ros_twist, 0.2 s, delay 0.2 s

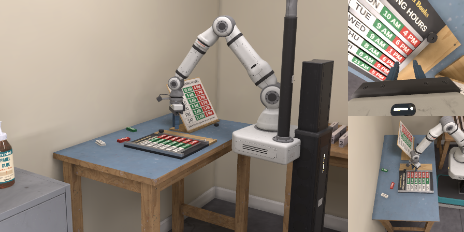R 511 185 83, 0 1 -100, 81 -59 0, 38. Base. Camera -915 1859 669, 63 -74 -24, -76 -65 0

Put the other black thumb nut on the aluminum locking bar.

twist: {linear: {x: 0.004, y: -0.076, z: -0.004}, angular: {x: 0.00, y: 0.00, z: 0.33}}
gripper: {position: 0.044}
cmd_vel: {linear: {x: 0.000, y: 0.000}, angular: {z: 0.00}}
